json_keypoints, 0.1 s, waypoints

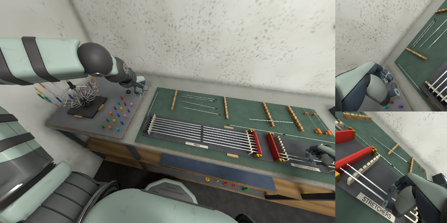R 389 -555 44, -12 15 -98, 98 -12 -13, 3, tips 14 28 90, 15 50 92, 6 37 62, -9 34 55. L 474 209 204, 0 0 -100, -100 0 0, 2, tips 14 -29 91, 15 -51 92, 5 -37 62, -8 -34 55. Base. Head 12 52. Camera 126 14 557, 60 13 -79, 21 -98 0
{"right": {"points": [402.9, -573.2, 161.5, 377.7, -553.9, 45.2, 400.1, -556.6, 42.1], "thumb": [14.3, 28.0, 90.3], "index": [15.0, 50.2, 92.2], "middle": [5.7, 36.6, 61.6], "ring": [-8.6, 34.0, 55.0]}, "left": {"points": [474.3, 208.6, 324.2, 462.9, 208.6, 204.2, 485.3, 208.6, 204.2], "thumb": [14.3, -28.7, 90.8], "index": [14.9, -50.8, 92.2], "middle": [5.5, -36.5, 61.9], "ring": [-8.3, -34.0, 55.2]}, "base": [0.0, 0.0, 0.000], "head": [0.210, 0.905]}

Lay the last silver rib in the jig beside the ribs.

{"right": {"points": [403.7, -573.1, 176.3, 378.6, -553.9, 60.0, 401.1, -556.6, 56.9], "thumb": [14.3, 27.5, 90.3], "index": [14.7, 50.2, 92.1], "middle": [4.7, 36.6, 62.5], "ring": [-8.6, 34.0, 55.1]}, "left": {"points": [474.4, 209.7, 324.1, 462.4, 209.1, 204.2, 485.7, 209.1, 204.1], "thumb": [14.3, -28.8, 90.8], "index": [14.8, -50.8, 92.2], "middle": [5.5, -36.6, 62.0], "ring": [-8.3, -34.0, 55.3]}, "head": [0.214, 0.896]}
